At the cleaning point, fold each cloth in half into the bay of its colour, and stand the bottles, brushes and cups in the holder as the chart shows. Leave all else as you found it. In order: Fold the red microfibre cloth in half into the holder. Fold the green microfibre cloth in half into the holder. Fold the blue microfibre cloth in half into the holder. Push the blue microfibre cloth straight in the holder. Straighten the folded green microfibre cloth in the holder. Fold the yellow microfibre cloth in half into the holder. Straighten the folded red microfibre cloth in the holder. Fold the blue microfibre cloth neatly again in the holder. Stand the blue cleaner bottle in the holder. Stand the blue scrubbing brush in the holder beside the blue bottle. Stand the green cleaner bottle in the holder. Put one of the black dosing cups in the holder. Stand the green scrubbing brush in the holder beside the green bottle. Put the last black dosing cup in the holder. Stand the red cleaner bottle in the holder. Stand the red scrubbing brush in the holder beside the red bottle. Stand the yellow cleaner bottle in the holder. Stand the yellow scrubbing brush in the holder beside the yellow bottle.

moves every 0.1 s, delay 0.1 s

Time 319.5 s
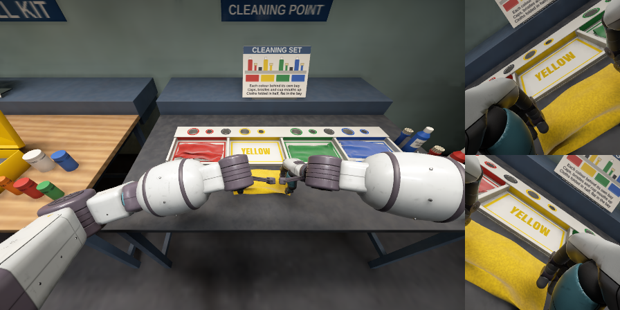C545 R552640346501600499501501600036t521530653i530586654m506586654e655560271 L506639348500600500499500400036t521470653i530414655m506414654e394607301 E500546

R500500506498500500500 L500501505498500500500
R500501513496500500500 L500501511496500500500
R499501522493499500500e491494517 L500501520493500500500
R499502527490499500500e489493522 L500501526490500500500
R499501531490500501500e486494524 L500501529489500500500
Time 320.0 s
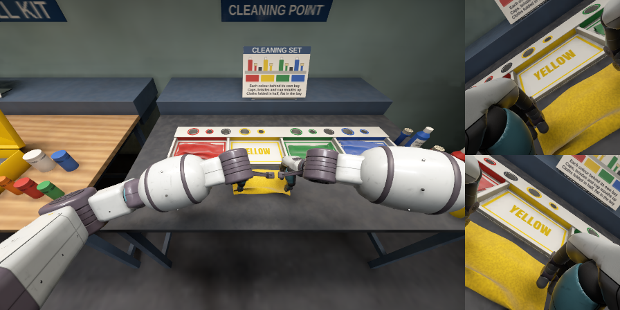C545 R552641351501600494501506600036t521530653i530586654m506586654e653559275 L505640352500600495499495400036t521470653i530414655m506414654e395606303 E500546

R499503530489500501500e485497524 L499504527489500500500
R499504529490500500500 L499504526490500500500
R499508526490500500500 L499508523491500500500
R499513521492500500500 L500514520492500500500e509497506
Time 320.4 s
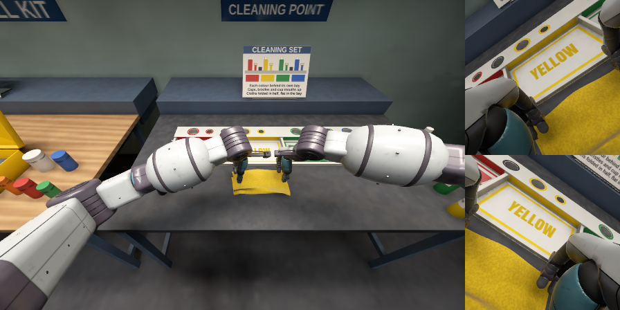C545 R552642362500598479500521598036t521530653i530586654m506586654e647557284 L505641362499598479499479402036t521470653i530414655m506414654e399603307 E500546

R500516518494500500500 L500517517494500500500
R500517510497500500500 L500517510
R500515504 L500514504
R500509500 L500508500
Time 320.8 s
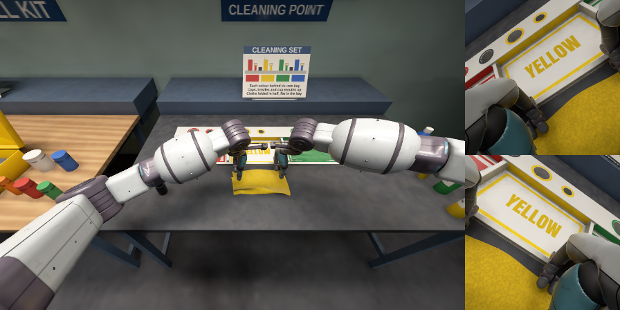C545 R552648369500595470500530595036t521530653i530586654m506586654e642559291 L505647368499595470499470405036t521470653i530414655m506414654e403603309 E500546

hold
L499501499
R500500500
hold
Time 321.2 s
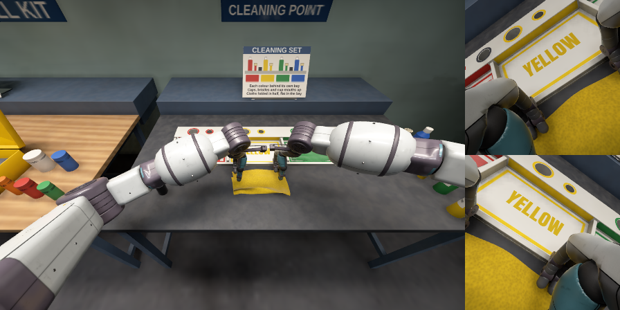C545 R552650369500596471500529596036t521530653i530586654m506586654e642561291 L505649368499596471499471404036t521470653i530414655m506414654e403604308 E500546

hold
R500501500 L500501500
hold
R500502500 L500502500
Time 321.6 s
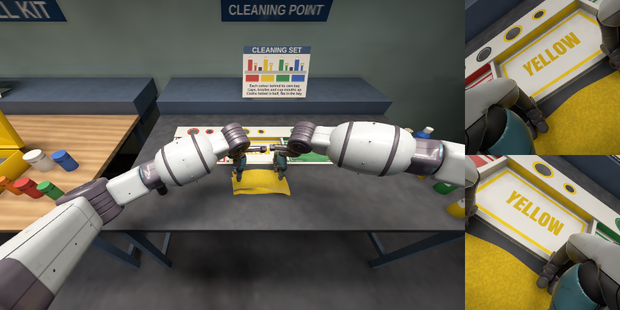C545 R552650369500596471500529596036t521530653i530586654m506586654e642561291 L505649368499596471499471404036t521470653i530414655m506414654e402604308 E500546

hold
R500501500 L500502500
R500501500
R500502500 L500502500
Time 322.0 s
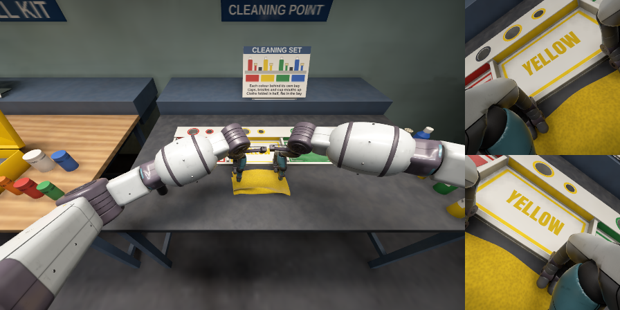C545 R552651369500596471500529596036t521530653i530586654m506586654e642561291 L505650368499596471499471404036t521470653i530414655m506414654e402604308 E500546

R500502499
R500501497 L500502498
R500501495 L500501497
R500501495 L500501496
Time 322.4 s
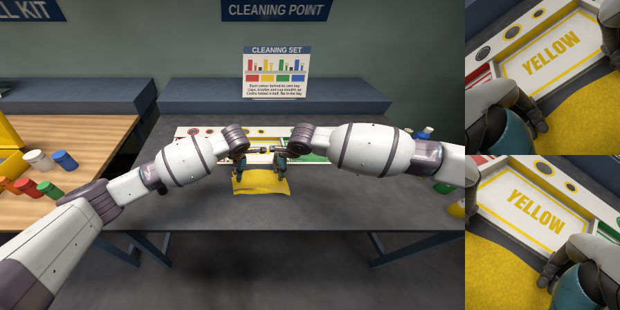C545 R552651368500596471500529596036t521530653i530586654m506586654e642561291 L505650368499596471499471404036t521470653i530414655m506414654e402604308 E500546

R500501495 L500502496499500500500
R500502495 L500502496
R500501495 L500501496
R500501494i500500501 L500501496
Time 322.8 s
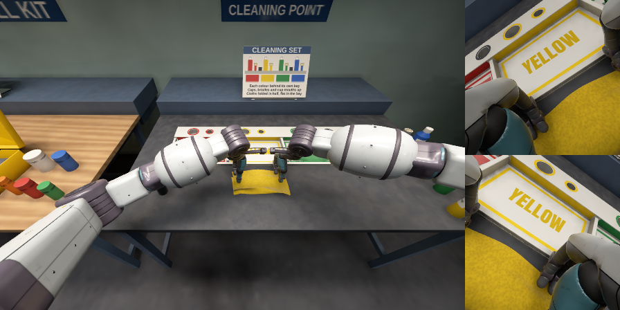C545 R552651367500596471501529596036t521530653i530587654m506586654e642561290 L505650367500596471499471404036t521470653i530413655m506414654e402605307 E500546

R500501494 L501502496i500502500
R500502494i500499500 L501502496
R500503495i500497500 L501501496
hold
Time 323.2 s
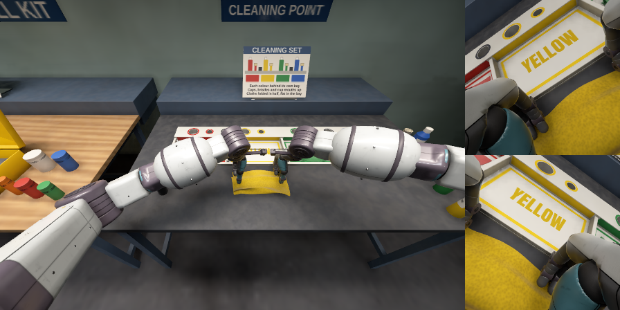C545 R552651365500596471501529596037t521530653i530588655m506586654e643561289 L505650366500596471500471404036t521470653i530413655m506414654e402605307 E500546

R500502498i500497500 L500501499
hold
Ri500497499
Ri500497499 Li499501500
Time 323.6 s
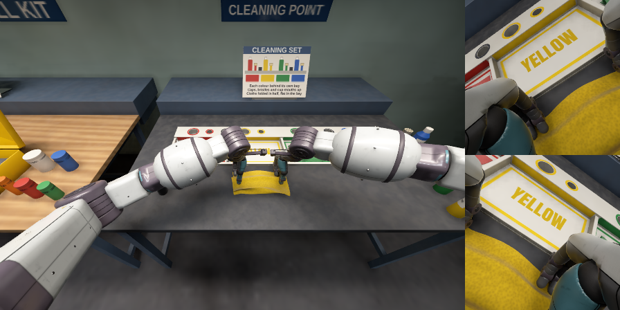C545 R552651364500596471500529596036t521530653i530587655m506586654e644561288 L505650366499596471499471404036t521470653i530414655m506414654e402605307 E500546

hold
R501499500 L500499500
R501498499 L500498499
R500497498 L500497498
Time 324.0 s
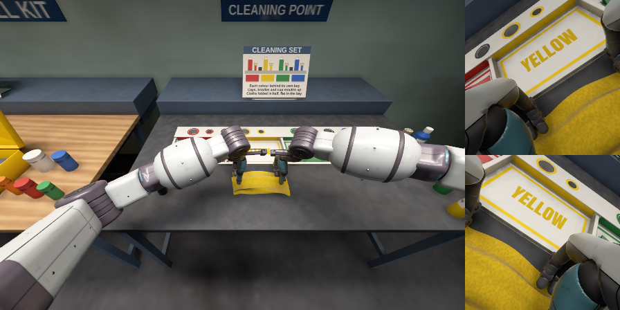C545 R552651364500596471500529596035t521530653i530584654m506586654e643561288 L505650365499596471499471404035t521470653i529415655m506414654e402605307 E500546

R500497497i500501500 L500497496i501500500
R500498495i500502500 L500498495i501499500
R500499493 L500499493
R500500492 L500500493
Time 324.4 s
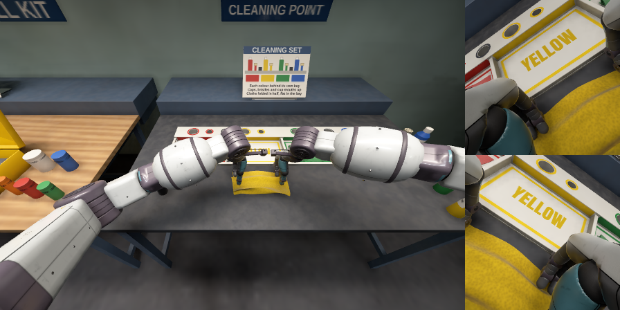C545 R552650362500596471500529596036t521530653i530585654m506586654e644561288 L505649364499596471499471404036t521470653i530414655m506414654e401605307 E500546

R500500493 L500500492
R500500493 L500501492
R500500493 L500501492
R500500492 L500500493
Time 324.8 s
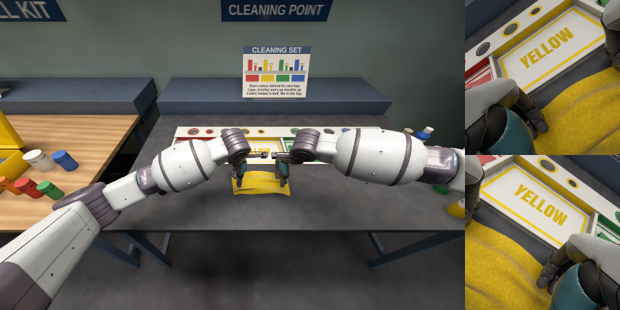C545 R552650359500596471500529596036t521530653i530586654m506586654e645561286 L505649361499596471499471404036t521470653i530414655m506414654e401606306 E500546

R500501492 L500500493
R500501492 L500500493
R500500493 L500501492
R500500493 L500500492
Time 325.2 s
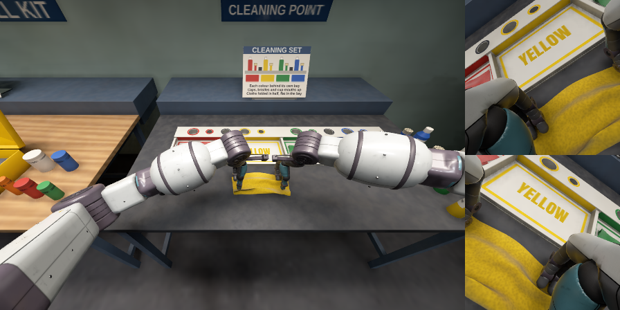C545 R552650356500596471500529596036t521530653i530586654m506586654e646561285 L505649358499596471499471404036t521470653i530414655m506414654e400607305 E500546

R500500492 L500500492
R500501492 L499500493
R500500494 L500500494
hold
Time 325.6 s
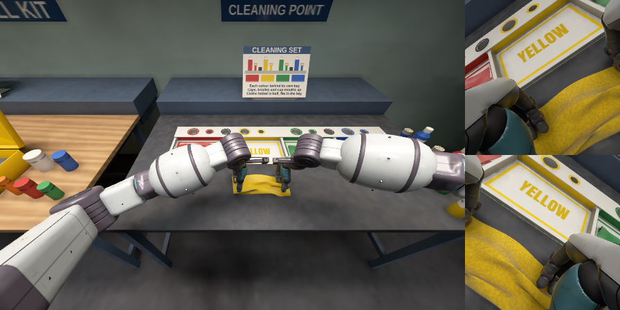C545 R552650353500596471500529596036t521530653i530586654m506586654e647561283 L505649355499596471499471404036t521470653i530414655m506414654e399608304 E500546

hold
R500500500
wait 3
R500502501
R500503502
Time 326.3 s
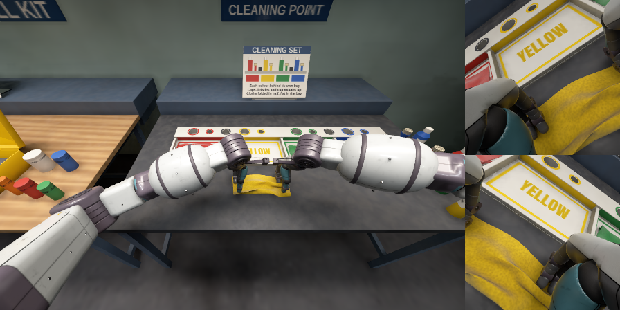C545 R552650353500596471500529596036t521530653i530586654m506586654e648561283 L505649354499596470499470404036t521470653i530414655m506414654e399608304 E500546

R500503501
R500502500
hold
R500501501
R500501502i500501501
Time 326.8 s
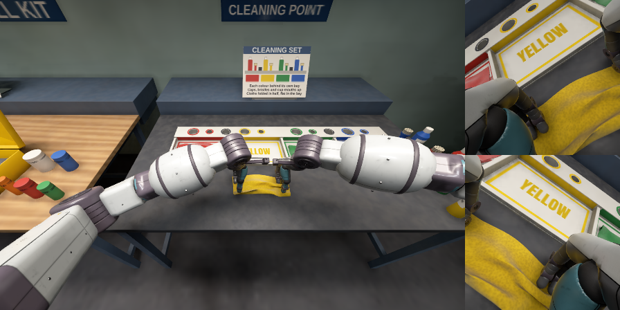C545 R552651353500596471500529596036t521530653i530586654m506586654e647562283 L505649354499596470499470404036t521470653i530414655m506414654e399608304 E500546

R500501504
R500501505
R500501505
R500501505
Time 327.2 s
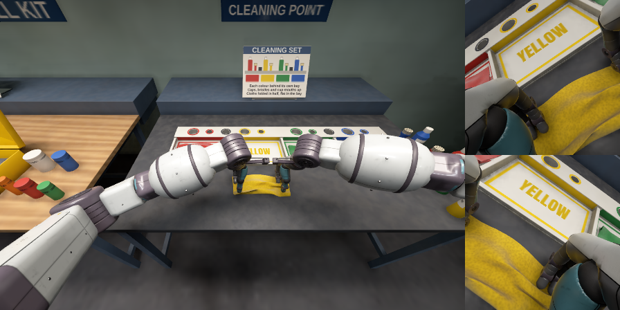C545 R552651355500596471500529596035t521530653i530584655m506586654e647562284 L505649354499596470499470404036t521470653i530414655m506414654e399608304 E500546

R500501505i500504501m500501501
R500501505
R500500505
R500501505i501505500m500502500
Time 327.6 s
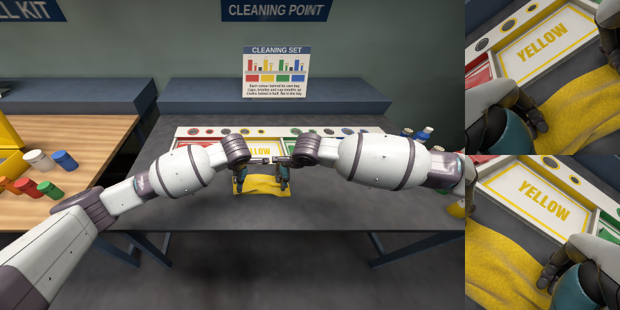C545 R552651356500596471500529596035t521530653i530584655m506586655e646562284 L505649354499596470499470404036t521470653i530414655m506414654e399608304 E500546

R500501505
hold
hold
Ri500504501
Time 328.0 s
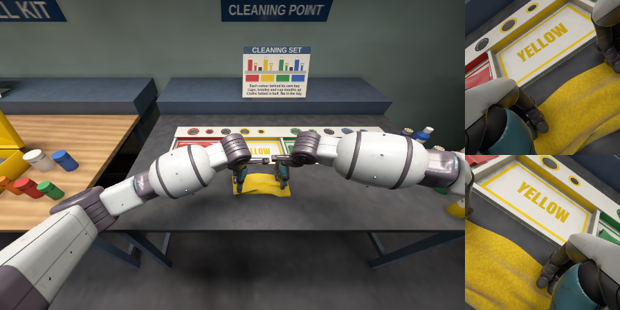C545 R552651358500596471500529596036t521530653i530586654m506586654e646562285 L505649354499596470499470404036t521470653i530414655m506414654e399608304 E500546

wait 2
R501500501 L500499500
R500498501500501500500 L499498500500500499500
R500497500i499504501 L500496500
R500496498m500499500 L500496500
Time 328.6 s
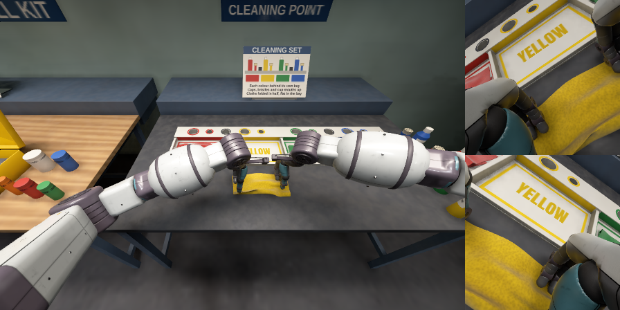C545 R552650358500596471501529596038t521530653i530589655m506587655e646562285 L505648354500596471499471404036t521470653i530414655m506414654e399608303 E500546

R501497496i500498500 L501497499
R501499494i500496499 L501499497
R501501492 L501500495
R501500491 L501500494e498498501
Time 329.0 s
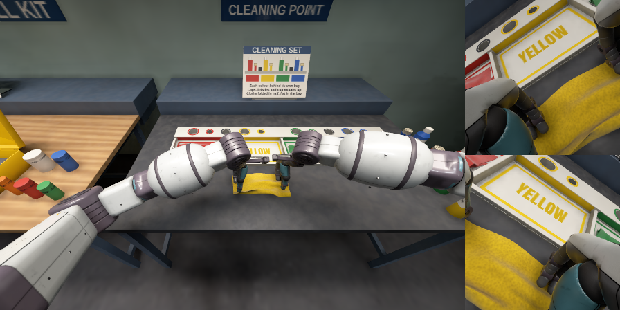C545 R552650356500596471501529596037t521530653i530587655m506586654e646562284 L505647353500596470499470404036t521470653i530414655m506414654e399608303 E500546

R501500491 L501500494
R501500491 L501499495
R500500491 L501500495
R501500491 L501500495
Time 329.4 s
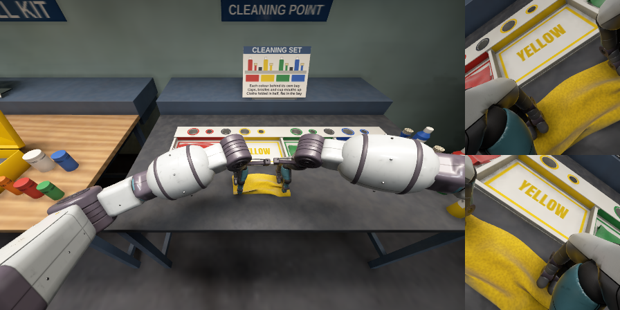C545 R552650352500596471501529596036t521530653i530586655m506586654e648562282 L506647351500596471499471404036t521470653i530414655m506414654e398607303 E500546

R501501491 L500500495
R501501491 L500500495
R500501491502500500500 L500501494502500500500
R500501490504500500500 L500501493505500500500
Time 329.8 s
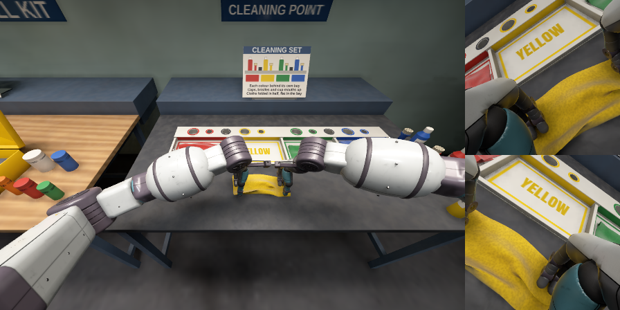C545 R553650349500596471501529596036t521530653i530586654m506586654e649562280 L506647349500596471499471404036t521470653i530414655m506414654e398608303 E500546

R500502491508500500500 L500502493509500500500
R500502493512500500500e507502488 L500504495512500500500
R500503495514500500500 L500506495513500500500
R499503497513500500500 L500506496513500500500
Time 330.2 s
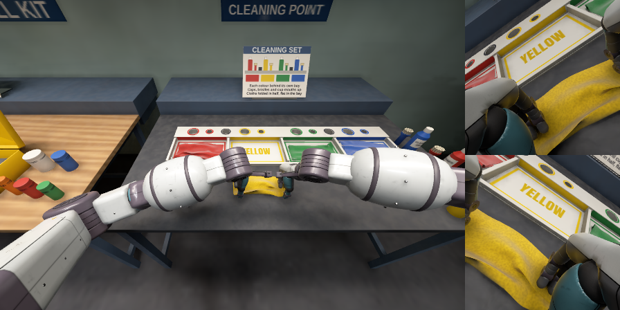C545 R553650346500599483501517599036t521530653i530586654m506586654e652562276 L506648347500599484499484401036t521470653i530414655m506414654e396609300 E500546

R500504497512500500500 L500506497512500500500
R500504498510500500500 L500506498510500500500
R500503498507500500500 L500505499506500500500
L500502499503500500500
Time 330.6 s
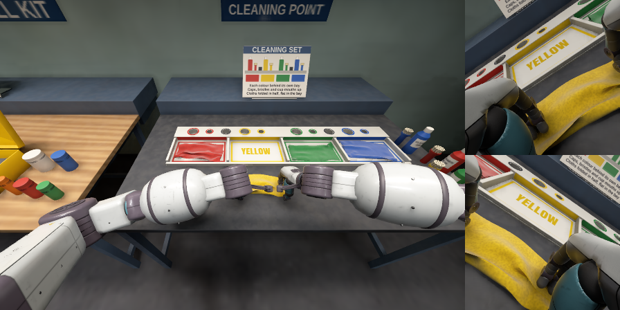C545 R552652346500600499501501600036t521530653i530586654m506586654e654565271 L506651347500600499499499400036t521470653i530414655m506414654e393611297 E500546

R500501500
hold
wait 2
R500500501t500497500i500503500m500504500
Rt500498500i500502500m500502500
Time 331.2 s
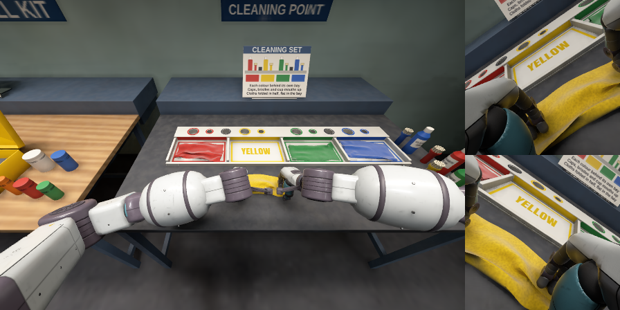C545 R552652346500600500501500600036t521530653i530586654m506586654e654566271 L506651347500600500499500400036t521470653i530414655m506414654e393612296 E500546

R500501502t500495500i500505500m500505500
R500501503t500498500i500501500m500501500
R500500503t500496500i500504500m500504500
R500500503t500499500i500501500m500502500
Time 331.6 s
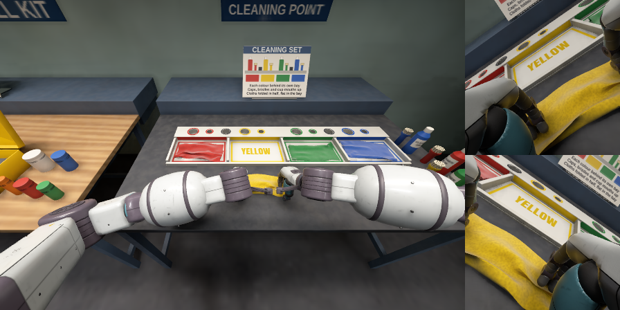C545 R552652346500600500501500600044t521526653i530590654m506590654e654566271 L506651347500600500499500400036t521470653i530414655m506414654e393612296 E500546

R500500503t500496500i500505500m500506500
R500500503t500499500i500501500m500501500
R500496502t500496500i500505500m500505500
R500492500t500499500i500503500m500501500
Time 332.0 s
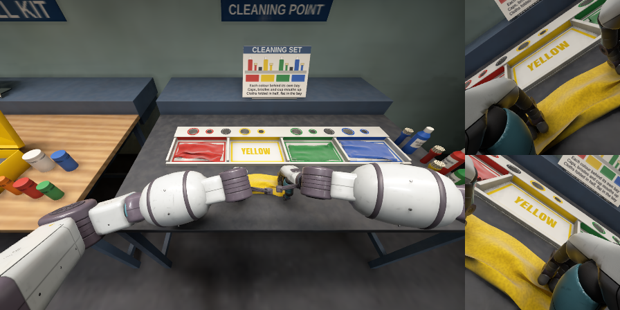C545 R552652348500600500501500600050t521523653i530593654m506594654e653566271 L506651347500600500499500400036t521470653i530414655m506414654e393612296 E500546

R500490499t500496500i500504500m500503500
R500490498t500499500i500499500m500499500 L500499500
R500494497i500499500 L500497500e501496503
R500497497t500503500 L500495500
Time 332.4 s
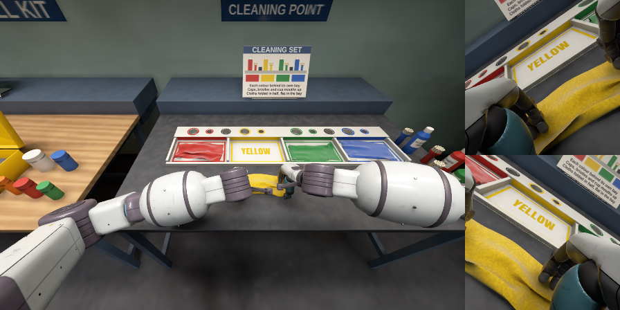C545 R552648347500600500501500600055t521520653i530596654m506596654e654565271 L506651347500600500499500400036t521470653i530414655m506414654e393612296 E500546

R500500497t500501500m500501500 L500494500
R500501497t501506500i500497500m500499500 L500495500t500499500i500502500m500501500
R500500496t500501500i500499500 L500495499t500496500
R500500496t500504500i500496500m500495500 L500497498t500499500
